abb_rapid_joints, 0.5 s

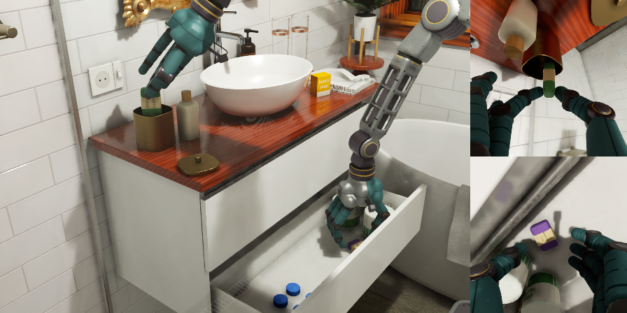R joints 10 94 5 73 -73 27 12, 649 -96 70, 0 -2 -100, 68 73 -1, 98, tips 0 -64 232, 37 62 235, 0 62 235, -37 61 235. L joints -9 60 -29 58 -34 38 -28, 1025 443 683, 42 46 -78, -71 71 3, 22, tips 0 27 231, 37 -125 232, 0 -23 234, -37 -124 232. Torso joints 188. Camera -2 1294 1104, 59 -68 -44, -76 -65 -3
T_ROB_R: MoveAbsJ [9.8,93.5,5.1,73.4,-72.7,27.2,12.1], vmax, fine, tool0;
T_ROB_R: g_MoveTo 97.5;
T_ROB_R: Set_thumb [0.0,-64.0,232.0];
T_ROB_R: Set_index [36.8,61.7,234.9];
T_ROB_R: Set_middle [0.0,61.8,235.0];
T_ROB_R: Set_ring [-36.8,61.1,234.7];
T_ROB_L: MoveAbsJ [-8.7,59.6,-28.6,57.8,-34.1,38.4,-28.2], vmax, fine, tool0;
T_ROB_L: g_MoveTo 22.0;
T_ROB_L: Set_thumb [0.0,27.4,231.4];
T_ROB_L: Set_index [36.8,-124.6,232.0];
T_ROB_L: Set_middle [0.0,-22.8,234.1];
T_ROB_L: Set_ring [-36.8,-124.1,232.1];
Set_torso [188.5];

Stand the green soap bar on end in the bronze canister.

T_ROB_R: g_MoveTo 95.6;
T_ROB_R: Set_thumb [0.0,-63.2,232.0];
T_ROB_R: Set_index [36.9,61.2,234.9];
T_ROB_R: Set_middle [0.0,61.5,234.9];
T_ROB_R: Set_ring [-36.9,60.0,234.6];
T_ROB_L: MoveAbsJ [-8.3,61.7,-29.3,58.5,-34.5,36.0,-26.3], vmax, fine, tool0;
T_ROB_L: g_MoveTo 6.9;
T_ROB_L: Set_thumb [0.0,20.2,229.2];
T_ROB_L: Set_index [36.9,-124.2,232.2];
T_ROB_L: Set_middle [0.0,-11.7,230.0];
T_ROB_L: Set_ring [-36.9,-124.2,232.0];
